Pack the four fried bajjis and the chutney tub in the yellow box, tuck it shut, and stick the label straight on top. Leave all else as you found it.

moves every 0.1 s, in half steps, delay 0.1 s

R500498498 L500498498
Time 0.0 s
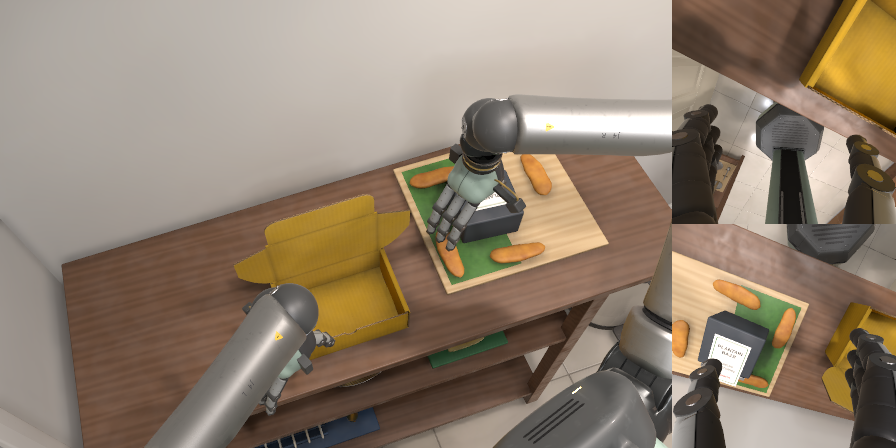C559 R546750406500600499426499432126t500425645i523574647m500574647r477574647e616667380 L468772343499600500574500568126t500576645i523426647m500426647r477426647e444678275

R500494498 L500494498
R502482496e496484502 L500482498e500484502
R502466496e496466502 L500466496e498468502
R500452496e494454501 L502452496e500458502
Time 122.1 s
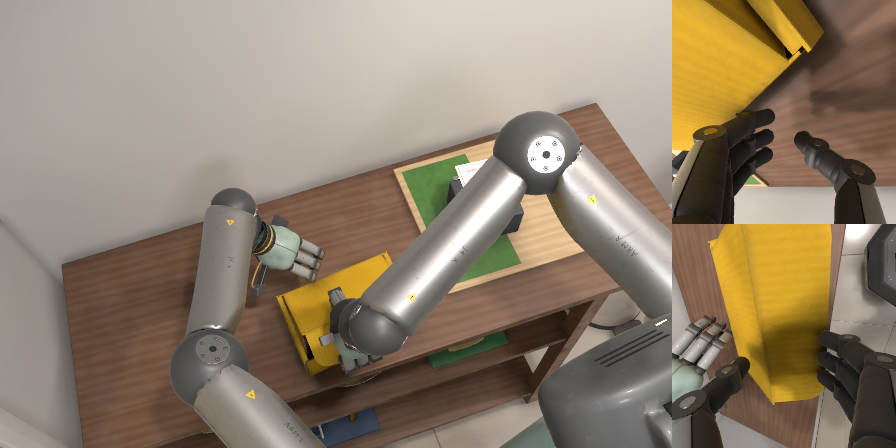C559 R490766358484593534538538415070t500455645i523543647m500543647r477543647e553661370 L468787402539591515415530543020t500520645i523482647m500482647r477482647e451699317

R495524516 Li500501500
R494520519e496512504
R492512523
R492502525
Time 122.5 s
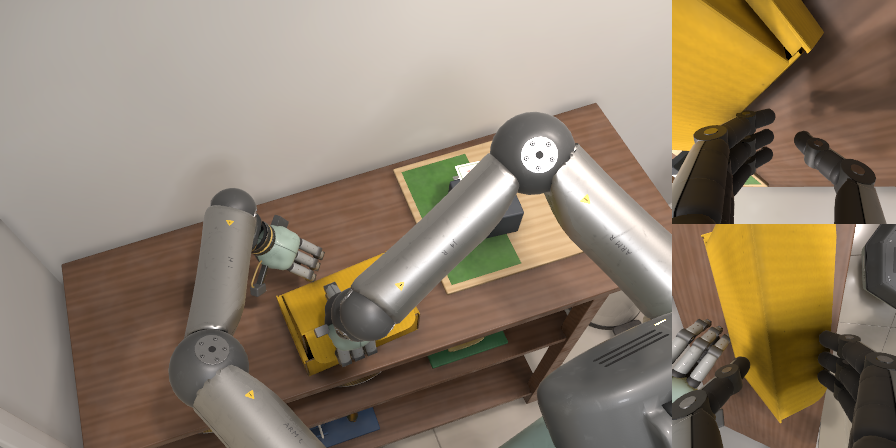C559 R489771362486594532538535415070t500455645i523544647m500543646r477543646e552664372 L468787401539591515415530543020t500520645i523482647m500482647r477482647e451699317

R491498529 Li500499500
R491498529i500498500
R492508523498500500500
R495518514496500498500r500498500
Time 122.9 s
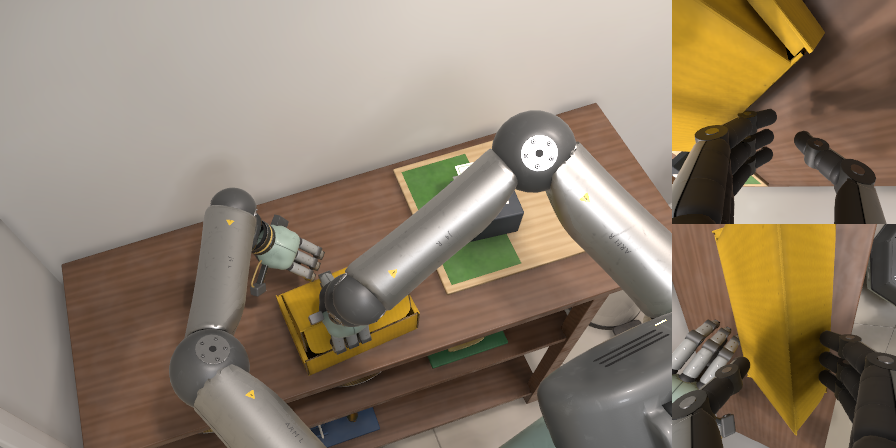C559 R486771367486594532538535414071t500455645i523544647m500544646r477544646e553665373 L468787402539591515415530543020t500520645i523484646m500482647r477482647e451699317

R499522508494500497500 Li500497501
R502524502492500497500i500497500m500498500
R504524500490500497500r500497500
R504522500488500495500r500497501 Li500497501
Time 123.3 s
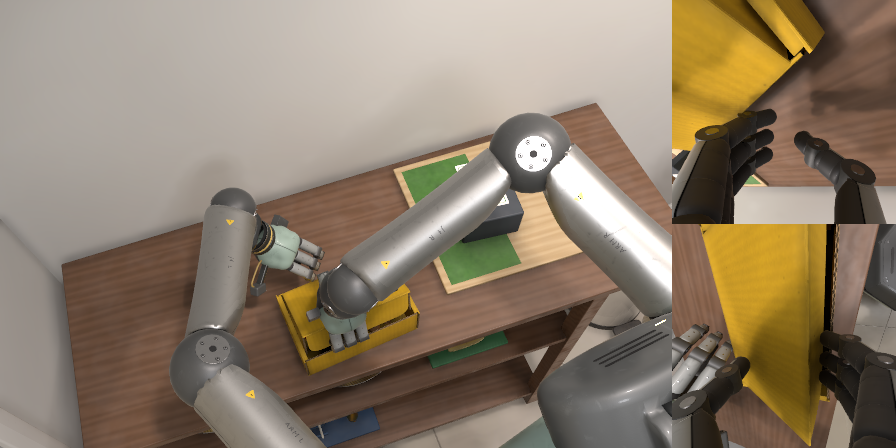C559 R486776368488596526539528412071t500455645i523544647m500544646r477544646e553668375 L468787402539591515415530543020t500520645i523483646m500482647r477482647e451699318

R502512500i500497500m500497501 Li500496501
R502504500
Rr500497500
hold
R502500500500500500500m500498500
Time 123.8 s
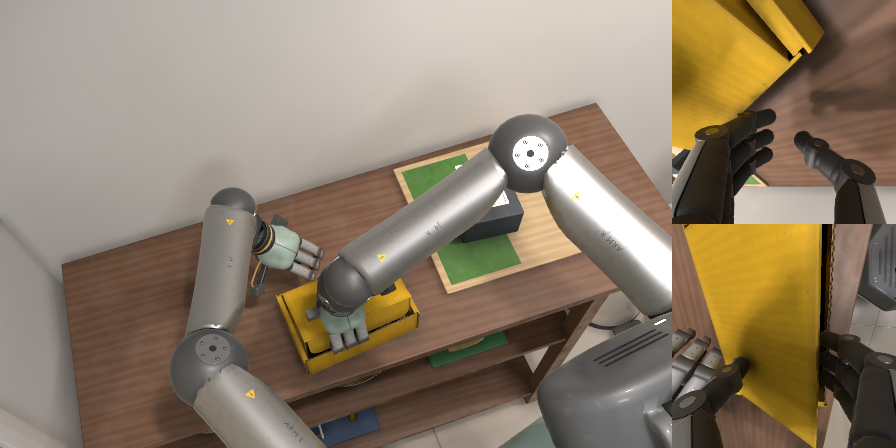C559 R486778368490597521540523411070t500455645i523543647m500543647r477543647e553671377 L468787402539591515415530543020t500520645i523483647m500482647r477482647e451699318

R502502496492500497500
R503504492485500493500m500498499 Li500496500
R503506490481500492500
R503510492479498492500 Li500495501
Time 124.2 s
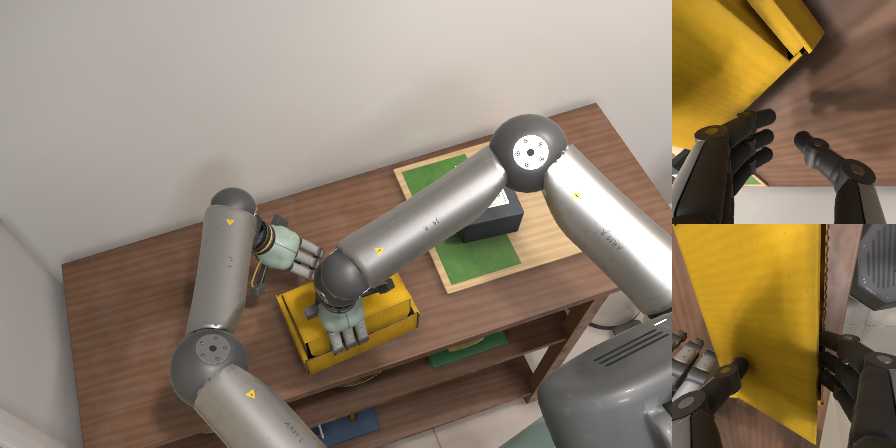C559 R486779367494599514540516410072t500453645i523543647m500543647r477543647e553672378 L468787402539591515415530543020t500520645i523483646m500482647r477482647e451699318

R503510494479498492500 Li500495501
R503510494479500492500t500504500
R502510496479500490500r500498499
R502510496479500492500
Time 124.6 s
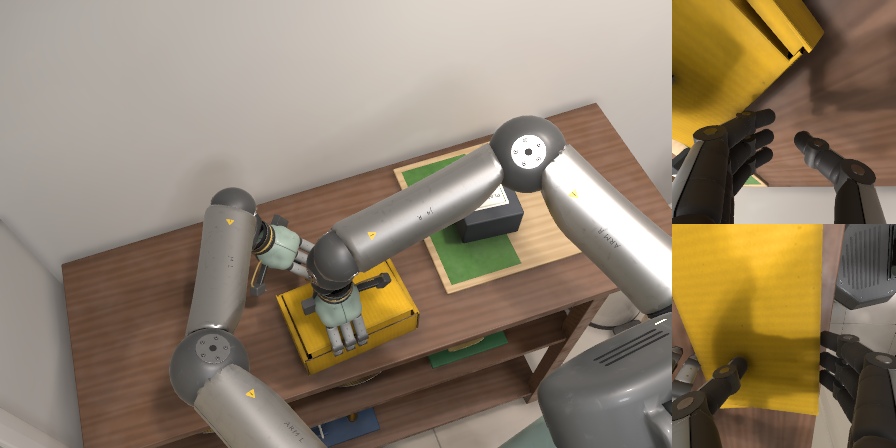C559 R486780366499600501541501409072t500452645i523542647m500542646r477543647e554675380 L468787402539591515415530543020t500520645i523482646m500482647r477482647e451699318

R504510496485498493500t500506501
Ri500501500m500500501r500501500
Li500497501
Rt500505500m500501500
